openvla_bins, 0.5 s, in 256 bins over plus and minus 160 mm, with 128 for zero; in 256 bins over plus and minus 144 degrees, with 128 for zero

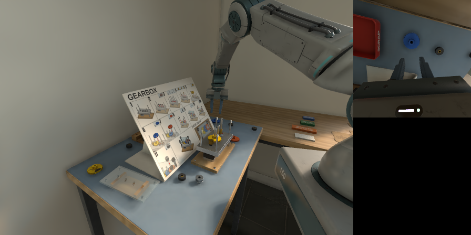R 215 -36 897, 1 93 36, 96 10 -27, 34. Base. Camera 1231, -1 -93 -37

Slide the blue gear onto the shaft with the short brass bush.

133 141 155 128 127 127 78 128 128 128
